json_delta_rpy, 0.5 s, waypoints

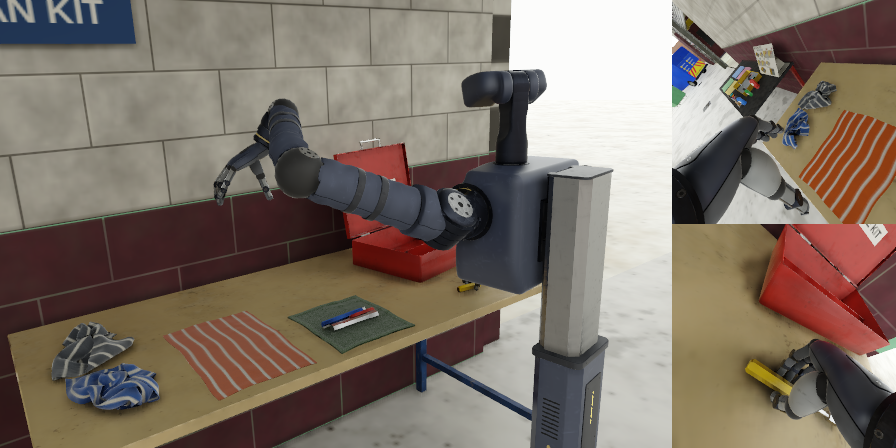R 371 -349 15, 0 0 -100, 96 -28 0, 23, tips 15 27 124, 21 65 125, 4 66 125, -13 65 122, -27 70 110. L 520 420 434, 0 0 -100, -54 -84 -1, 96, tips 15 12 123, 21 -106 124, 4 -106 125, -13 -107 122, -28 -104 102. Base. Camera -586 1136 697, 71 -65 -25, -68 -73 -4

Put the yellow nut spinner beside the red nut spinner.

{"right": {"position": {"x": 0.2, "y": 0.0, "z": 0.1}, "grip": 0.02, "thumb": {"thumb_x": 2.7, "thumb_y": 25.5, "thumb_z": -8.5}, "index": {"index_x": -0.9, "index_y": -16.2, "index_z": -4.8}, "middle": {"middle_x": 0.4, "middle_y": -9.0, "middle_z": -3.1}, "ring": {"ring_x": 0.9, "ring_y": -7.4, "ring_z": -0.8}, "little": {"little_x": -0.1, "little_y": -10.8, "little_z": -0.9}}, "left": {"position": {"x": 0.2, "y": 0.1, "z": -0.1}}}
